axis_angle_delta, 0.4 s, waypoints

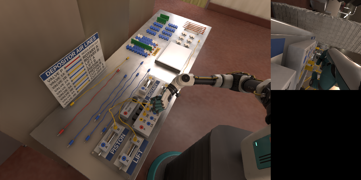R 424 -246 924, 86 29 -43, -29 95 6, 12, tips 17 28 106, 17 66 107, 6 44 72, -10 41 61, -22 39 56. Base. Camera 442 213 1688, 10 -58 -81, -96 -26 7

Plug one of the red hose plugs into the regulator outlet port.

position: 2.5 -0.4 9.7; rotation: -0.38 0.77 -0.52 10.6; gripper: 1.2; thumb: 0.0 0.0 0.0; index: 0.0 -0.1 0.0; middle: 0.0 0.0 0.2; ring: 0.0 -0.1 0.5; little: 0.0 0.0 0.3
base: 0.0 0.0 0.0
